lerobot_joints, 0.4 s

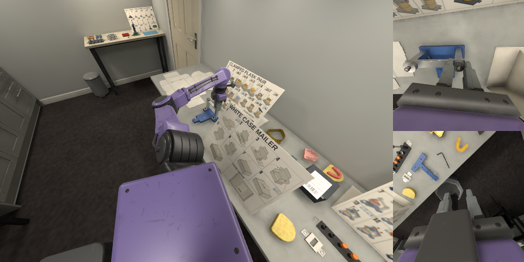R joints 155 81 51 110 -17 -143 102, 401 -403 351, 1 0 -100, -29 -96 0, 35. L joints 150 112 41 87 -69 -121 -154, 352 650 115, 0 0 -100, 5 -100 0, 25. Torso joints 815. Base. Head 76 52. Camera 69 72 674, 15 60 -79, 97 -25 0
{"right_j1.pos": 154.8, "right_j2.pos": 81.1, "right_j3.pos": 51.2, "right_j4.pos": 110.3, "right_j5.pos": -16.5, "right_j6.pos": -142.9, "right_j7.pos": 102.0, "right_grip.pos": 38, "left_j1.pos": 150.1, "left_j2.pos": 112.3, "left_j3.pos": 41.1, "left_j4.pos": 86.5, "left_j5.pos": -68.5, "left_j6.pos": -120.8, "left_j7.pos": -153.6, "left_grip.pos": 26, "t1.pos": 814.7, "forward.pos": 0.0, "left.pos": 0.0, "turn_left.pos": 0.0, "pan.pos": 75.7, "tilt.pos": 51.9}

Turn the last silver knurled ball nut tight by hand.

{"right_j1.pos": 154.9, "right_j2.pos": 81.1, "right_j3.pos": 51.2, "right_j4.pos": 110.2, "right_j5.pos": -16.3, "right_j6.pos": -143.1, "right_j7.pos": 102.1, "right_grip.pos": 38, "left_j1.pos": 145.7, "left_j2.pos": 110.3, "left_j3.pos": 43.1, "left_j4.pos": 86.4, "left_j5.pos": -67.4, "left_j6.pos": -118.0, "left_j7.pos": -120.4, "left_grip.pos": 37, "t1.pos": 813.8, "forward.pos": -0.1, "left.pos": 0.0, "turn_left.pos": 0.0, "pan.pos": 75.6, "tilt.pos": 51.9}
